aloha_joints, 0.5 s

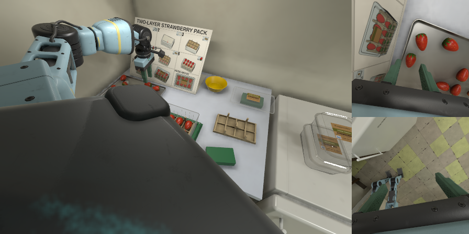R joints 9 109 14 132 105 -80 44, 330 -373 200, 0 0 -100, 0 -100 0, 110. L joints 105 82 -99 68 -86 77 -70, 404 680 64, 0 0 -100, -83 -56 -1, 42. Torso joints 462. Base. Head 53 50. Camera 124 62 526, 39 52 -76, 80 -60 0
[1.830, 1.426, -1.735, 1.190, -1.493, 1.337, -1.226, 0.38, 0.149, 1.894, 0.239, 2.302, 1.835, -1.389, 0.776, 1.00, 0.462, 0.000, 0.000, 0.000, 0.928, 0.866]

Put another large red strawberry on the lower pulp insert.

[1.763, 1.405, -1.751, 1.160, -1.463, 1.258, -1.258, 0.36, 0.149, 1.894, 0.239, 2.302, 1.835, -1.389, 0.776, 1.00, 0.462, 0.000, 0.000, 0.000, 0.927, 0.865]
